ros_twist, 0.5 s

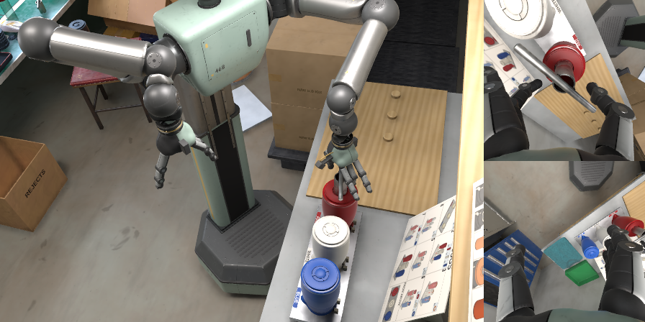R 384 -351 1367, -1 0 -100, 0 100 0, 126, tips 0 -75 145, 23 74 147, 0 74 147, -23 74 147. L 520 71 1088, 0 0 -100, -99 10 0, 72, tips 0 46 145, 23 -101 131, 0 -44 146, -23 -103 129. Base. Camera 1157 -625 2300, -56 32 -76, 61 78 -12

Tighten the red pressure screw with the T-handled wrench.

right_twist: {linear: {x: 0.000, y: 0.000, z: 0.000}, angular: {x: 0.00, y: 0.00, z: 0.00}}
right_gripper: {position: 0.126}
right_thumb: {thumb_x: 0.000, thumb_y: 0.000, thumb_z: 0.000}
right_index: {index_x: 0.000, index_y: 0.000, index_z: 0.000}
right_middle: {middle_x: 0.000, middle_y: 0.000, middle_z: 0.000}
right_ring: {ring_x: 0.000, ring_y: 0.000, ring_z: 0.000}
left_twist: {linear: {x: 0.000, y: 0.000, z: -0.001}, angular: {x: 0.00, y: 0.00, z: -0.56}}
left_gripper: {position: 0.072}
left_thumb: {thumb_x: 0.000, thumb_y: 0.000, thumb_z: 0.000}
left_index: {index_x: 0.000, index_y: 0.000, index_z: 0.000}
left_middle: {middle_x: 0.000, middle_y: 0.000, middle_z: 0.000}
left_ring: {ring_x: 0.000, ring_y: 0.000, ring_z: 0.000}
cmd_vel: {linear: {x: 0.000, y: 0.000}, angular: {z: 0.000}}
